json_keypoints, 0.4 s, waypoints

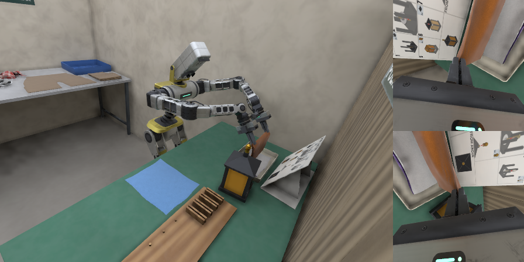R 638 6 1023, 64 2 -77, 77 2 64, 2. L 636 212 1025, 64 2 -77, -77 -1 -64, 3. Base. Camera 915 -967 1596, -50 71 -50, 77 63 13
{"right": {"points": [560.9, 4.0, 1115.5, 628.9, 6.1, 1016.0, 646.2, 6.5, 1030.3]}, "left": {"points": [558.6, 209.4, 1116.8, 626.9, 211.4, 1017.5, 644.3, 211.7, 1032.1]}, "base": [0.0, 0.0, 0.000]}

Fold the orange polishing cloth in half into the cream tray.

{"right": {"points": [597.1, 10.0, 1091.3, 683.6, 12.3, 1007.4, 698.4, 12.5, 1026.0]}, "left": {"points": [595.4, 214.6, 1093.0, 681.4, 216.2, 1008.4, 697.2, 216.2, 1028.2]}, "base": [-0.1, 0.0, 0.000]}
